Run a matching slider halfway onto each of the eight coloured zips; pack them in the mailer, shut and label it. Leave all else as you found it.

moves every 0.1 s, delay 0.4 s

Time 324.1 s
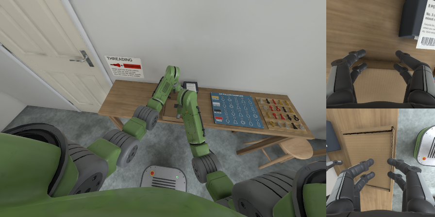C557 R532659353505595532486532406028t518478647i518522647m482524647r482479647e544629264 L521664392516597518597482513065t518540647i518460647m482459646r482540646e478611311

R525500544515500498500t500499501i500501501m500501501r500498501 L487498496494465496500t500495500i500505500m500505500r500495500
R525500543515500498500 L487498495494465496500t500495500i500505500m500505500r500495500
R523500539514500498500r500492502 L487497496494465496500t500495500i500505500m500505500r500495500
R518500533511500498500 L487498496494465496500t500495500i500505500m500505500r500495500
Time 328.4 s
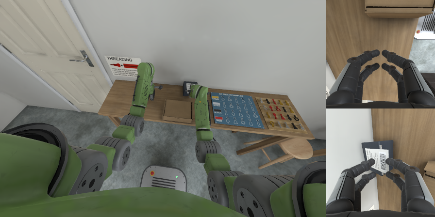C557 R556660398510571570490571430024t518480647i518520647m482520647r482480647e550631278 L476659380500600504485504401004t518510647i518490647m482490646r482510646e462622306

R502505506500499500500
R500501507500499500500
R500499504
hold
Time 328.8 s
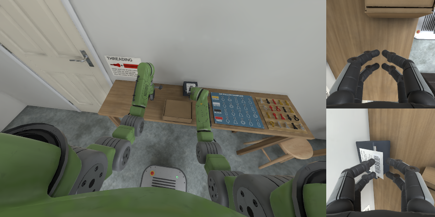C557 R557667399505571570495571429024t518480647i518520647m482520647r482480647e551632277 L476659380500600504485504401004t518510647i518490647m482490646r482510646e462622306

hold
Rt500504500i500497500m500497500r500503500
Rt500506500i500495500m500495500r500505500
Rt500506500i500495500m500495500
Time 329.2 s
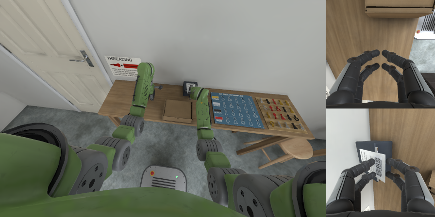C557 R558667400505571570496571429024t518480647i518520647m482520647r482480647e551631279 L476659380500600504485504401004t518510647i518490647m482490646r482510646e462622306

Rt500506500i500495500m500495500r500505500
Rt500506500i500495500m500495500r500505500
Rt500506500i500495500m500495500r500505500
Rt500506500i500495500m500495500r500505500
Rt500501500i500494500m500495500r500505500
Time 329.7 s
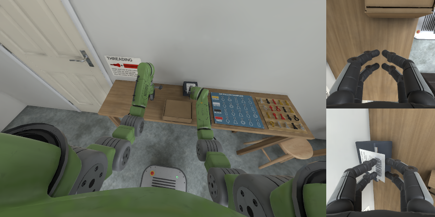C557 R558667400505571570496571429012t518487647i518515647m482515647r482485647e551631279 L476659380500600504485504401004t518510647i518490647m482490646r482510646e462622306

Rt500500499i500499500m500497500r500505500
Rt500504498i500497498r500502499
Rt500510497i500491496m500491496r500509496
Rt500514494i500483492m500483492r500516492
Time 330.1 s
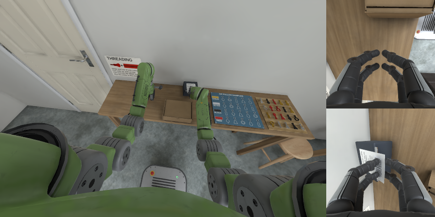C557 R558667400505571571496571430003t518491648i518511648m482511647r482490647e551631279 L476659380500600504485504401004t518510647i518490647m482490646r482510646e462622306

Rt500516492i500479489m500480489r500520489
Ri500480490m500481490r500519490
Rt500514493i500483491m500483491 L501499499
Ri500483492m500484492
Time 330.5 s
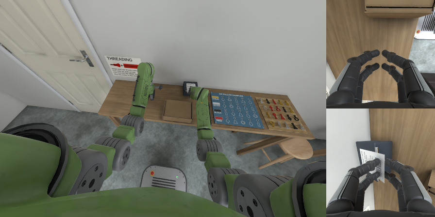C557 R558667401505570571496571430000t518493647i518509647m482509647r482491647e551631279 L476659380500600504485504401004t518510647i518490647m482490646r482510646e462622306

hold
R500503498
R499499497
R499495496
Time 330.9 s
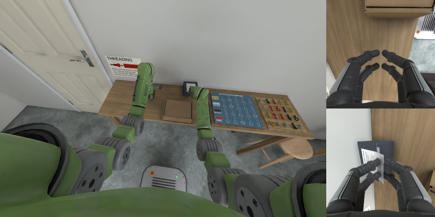C557 R558666401505570571496572430000t518494646i518507646m482507646r482493646e551631279 L476659380501600504485504401004t518510647i518490647m482490646r482510646e462622306

R499492495
R499487494
R499479493i500486493r500516492 L499498497500500500500
R499474492
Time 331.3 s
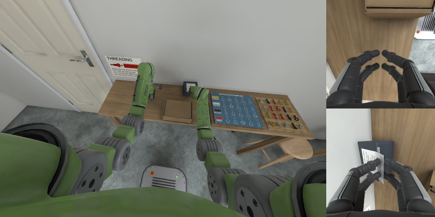C557 R557665400505570571496571430000t518494647i518506646m482506645r482493645e551631279 L476659380500600503485503401004t518510647i518490647m482490646r482510646e462622306

R495475488501500500500
R489479483502501500500
R482487475503502500500 L500499499
R477493469504502499500
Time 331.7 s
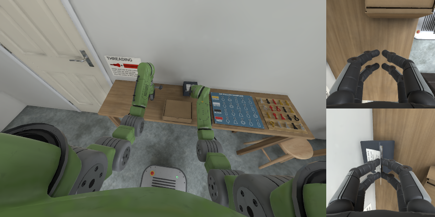C557 R557659399505571571496571430000t518494646i518505645m482505645r482494645e551630278 L476659380500600503485503401004t518510647i518490647m482490646r482510646e462622306

R474496466504502499500
R474497466504502500500
R474498467504502500500t500515492m500486493
R474498468504501500500
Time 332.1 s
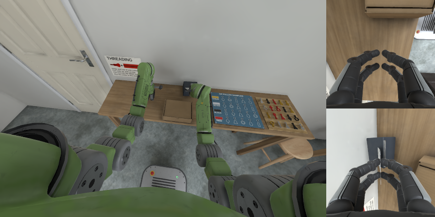C557 R551651389506568573494573432000t518494646i518505645m482505645r482494645e548633268 L476659380500600503485503401004t518510647i518490647m482490646r482510646e462622306

R475497467504501500500
R475497467504502500500
R476498469503502499500
R478498472503501499500
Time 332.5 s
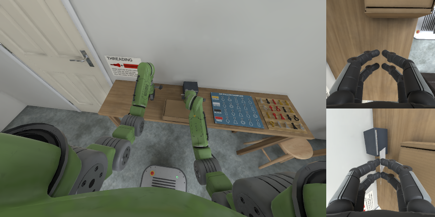C557 R540650375509563577493577437000t518494646i518505645m482505645r482494645e546637254 L476659380500600503485503401004t518510647i518490647m482490646r482510646e462622307

R484498480503501500500
R491499488
hold
R499500498
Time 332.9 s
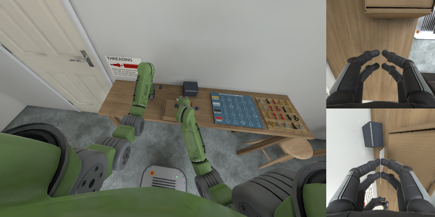C557 R529649362512559580492581442000t518495646i518506645m482505645r482494645e548639243 L476659380500600503485503401004t518510647i518490647m482490646r482510646e462622307

hold
hold
R500505498 L510499497
R501512498500499500500r500517491 L522500495
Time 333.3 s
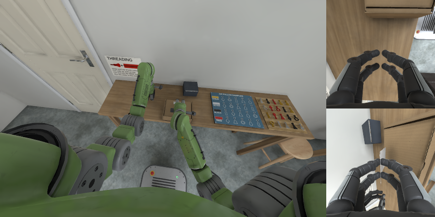C557 R526648357512557581492582443000t518495646i518506645m482505645r482494645e548639241 L476659380500600503485503401004t518510647i518490647m482490646r482510646e462622307

R501515498 L535501493
R501514497 L545501491
R501512495 L550501490
R500511494 L552501489500499500500
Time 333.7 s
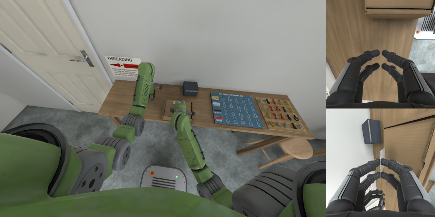C557 R526650357512557581492582443000t518495646i518506645m482505645r482494645e549639240 L479659380500600503485503401004t518510647i518490647m482490646r482510646e464622306

R499511494 L552502489
R499511495 L552502489
R499511495 L549501490
R499510495 L544503491
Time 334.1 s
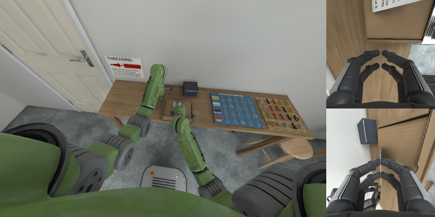C557 R526656356512557581492582443000t518495646i518506645m482505645r482494645e550640237 L499660376500600503485503401004t518510647i518490647m482490646r482510646e473621306

L531509493
L517515496
R499499499 L506517498
L500515499
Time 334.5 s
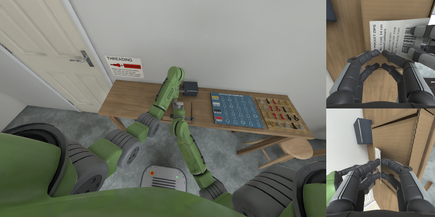C557 R526662354512557581492582443000t518495646i518506645m482505645r482494645e551641235 L523662372499600503486503401004t518510647i518490647m482490646r482510646e484617306

L498509499
Rt500511494i500490495m500490495r500513493
Rt500504498i500497499m500496499r500504498
Rt500499500i500501500m500501500r500499500
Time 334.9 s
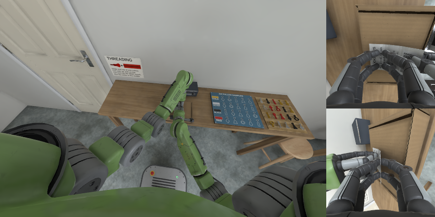C557 R526662354512557581492582443000t518495646i518506645m482505645r482494645e551641235 L528667371500600503486503401004t518510647i518490647m482491646r482510646e486617306

Rt500499500i500501500r500499500 Lm500499501r500500501
Rt500498500i500502500m500501500r500498500
Rt500498500i500502500m500502500r500498500
Rt500496500i500504500m500504500r500496500
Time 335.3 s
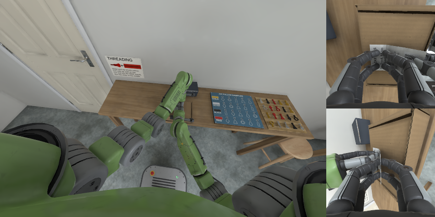C557 R526663354512557581492582443000t518494646i518506645m482506646r482494645e551641235 L529667372501600503486503401004t518510646i518490646m482491646r482510646e486617306

Ri500504500r500498500
Rm500501500
Li500499501m500498501
Lt501499500
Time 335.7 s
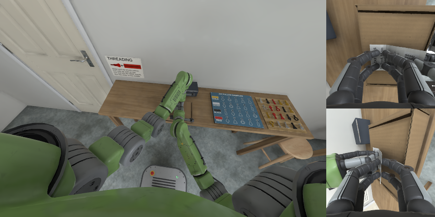C557 R526662354512557581492582443003t518491647i518509646m482509646r482491646e551641236 L529667372501600503486504401004t518510646i518490646m482491646r482510646e486617306

R499500496
R499499492i500500499
R499498490
R499498487i500497497 Li500498501
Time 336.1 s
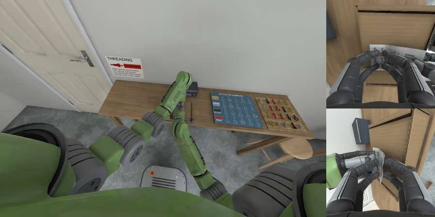C557 R526662354512557581492582443008t518489647i518512646m482510646r482489646e551641235 L529667372501600504486504401004t518510647i518490646m482491646r482510646e487617306

R499498483
R499498480i500496497 Lr500500501
R498498479i500496497 Lt500493499i500499500m500498501
R497498483t500499500i500499500m500501500r500499500 Lt500495498i500506498m500505498r500496498
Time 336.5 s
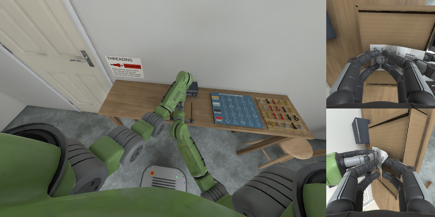C557 R525662352511557581493582444010t518489647i518514647m482510646r482489646e553640232 L529667371501600503486503401005t519512647i518491647m482491646r482510647e487617306

R498500491i500501502m500502501 Lt499493497i500511496m500510496r500491496
R499500498i500502502r500498501 Li500509497r500493497
Ri500502501m500502501 Li500505498m500506498
Lt500497499
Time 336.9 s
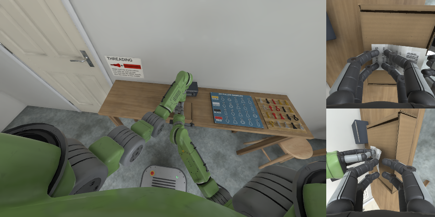C557 R524661344511557581492582444006t518488647i518510644m482510646r482489646e556640229 L529667372501600503486503401009t519513648i518489647m482489647r482509647e486617307

Lr500495498
hold
R499501502 Lt500496499i500503499m500506498
R499502502
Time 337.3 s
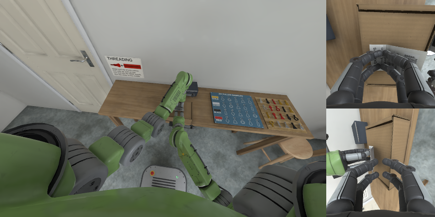C557 R524661343512557581492582443009t518488647i518512646m482512647r482488646e557639228 L529667371501600503486503401000t519510646i518496645m482494645r482506645e486617307

hold
hold
hold
R509499499 L496498501
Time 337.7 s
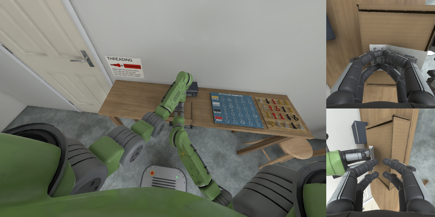C557 R524661343512557581492582443009t518488647i518513646m482512647r482487647e556640228 L529668372501600503486503401000t519510645i518497645m482494645r482506645e486617307

R520498497 L496490499m500505498
R530497495 L498487492501499500500i500501499m500504498r500496498
R537496493 L499492482t500501501i500494502m500496501r500504501
R536496500501501500500 L498498479500499500500
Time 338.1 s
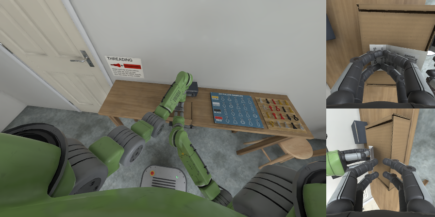C557 R526661343512557581492582443009t518488647i518513646m482512647r482487647e557639227 L528667371500600503486503401000t519510645i518497645m482494645r482506645e486617306

R521498504 L498501486i500495501
hold
hold
R499500501
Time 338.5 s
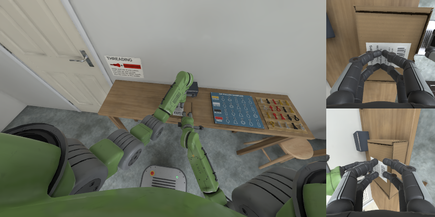C557 R540660341511557581492582443009t518488647i518513646m482512647r482487647e555638218 L528664365501600503487504401001t519510646i518493646m482491646r482508646e485621302

hold
hold
R506498501 L499500495
R511499505 L499503492
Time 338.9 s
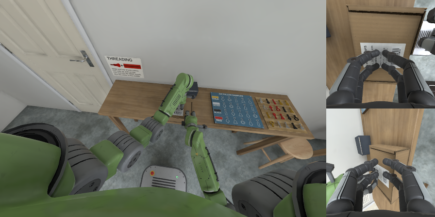C557 R542660342512557581492582443009t518488647i518513646m482512647r482487647e555638218 L528665364500600503487503401004t519510646i518490646m482490646r482510646e485621301

R509500514 L499509494501499500500
R505502521 L499513498t500503500i500497500m500497500r500503500
R502506516 L499509500
R501510507 Lt500503501i500496501m500496501r500504501
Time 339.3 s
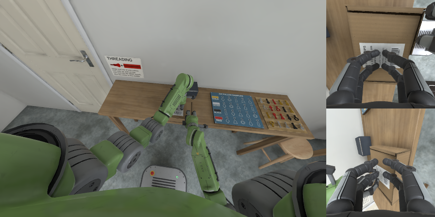C557 R545660345512557581492582444009t518488647i518513646m482512647r482487647e553638219 L528666363500600503488503401004t519510646i518490646m482490646r482510646e484622300

R500511502 Lt500506501i500493501m500493501r500507501
R500509500 Lt500507501i500492501m500492501r500508501
R499506499 Lt500511501i500489501m500489501r500511501
Ri500503501 Lt500511502i500489502m500489502r500511502
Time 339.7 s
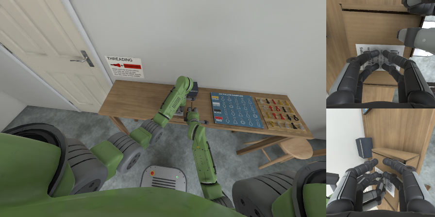C557 R546663351512557581492582443009t518488647i518513646m482512647r482487647e552640225 L528668363501600504488504401006t518511646i518489646m482490646r482511645e484623299

Ri500506502 Lt500510502m500490502r500510502
R500503500i500507503 Lt500510502i500490501m500489501r500511502
Ri500508503 Lt500509502i500491501r500510502
Ri500509503 Lt500511502i500489501m500489501r500512502
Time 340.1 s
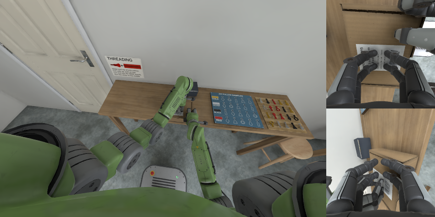C557 R546665351512557581492582444005t518488647i518508645m482512647r482487647e552640225 L528668363501600504488504401019t518518645i518482646m482482646r482517645e484623300

Ri500510503 Lt500510501r500511501
Lt500512501i500491500m500492500r500514501
Ri500511503 Lt500510501
Ri500512503 Lt500511501i500492500m500493500r500513501
